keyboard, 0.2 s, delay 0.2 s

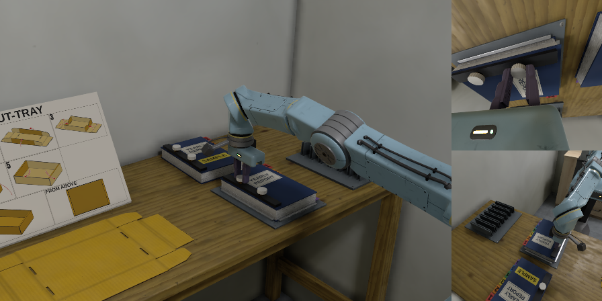R 53 660 1322, 0 100 0, -61 0 79, 23. Base. Camera 1531, 1 41 91, 100 -3 0

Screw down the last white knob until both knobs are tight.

> d5 e22 x7
